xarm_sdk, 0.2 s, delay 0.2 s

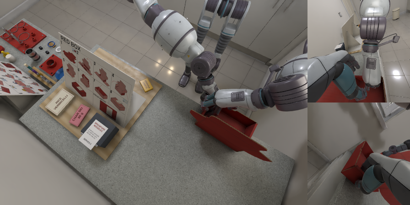R 680 93 890, 37 -8 -92, 23 97 1, 3, tips 21 46 151, 28 69 153, 6 70 155. L 695 120 1010, -6 2 -100, -30 95 4, 78, tips 21 -9 153, 30 -107 154, 6 -107 155. Base. Camera 1010 -28 1620, -33 -17 -93, -41 91 -2
right.set_servo_cartesian([679.7, 93.4, 890.4, 179.3, 22.4, 166.5])
right.set_gripper_position(21)
right.move_thumb(20.6, 46.5, 151.0)
right.move_index(28.0, 69.3, 153.4)
right.move_middle(6.2, 70.3, 154.7)
left.set_servo_cartesian([695.1, 120.1, 1010.4, 177.6, -3.1, -162.7])
left.set_gripper_position(554)
left.move_thumb(21.1, -9.2, 153.2)
left.move_index(30.0, -106.9, 154.5)
left.move_middle(5.8, -107.3, 154.5)
base.move(0.0, 0.0, 0.0)

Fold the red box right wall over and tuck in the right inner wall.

right.set_servo_cartesian([681.3, 92.4, 875.4, 179.8, 22.0, 166.6])
right.set_gripper_position(1)
right.move_thumb(25.3, 76.9, 137.9)
right.move_index(28.8, 48.8, 144.6)
right.move_middle(6.8, 56.9, 148.5)
left.set_servo_cartesian([704.9, 87.1, 1010.1, 179.7, 6.0, -178.0])
left.set_gripper_position(558)
left.move_thumb(21.2, -8.3, 153.1)
left.move_index(29.9, -107.5, 154.4)
left.move_middle(5.8, -107.5, 154.5)
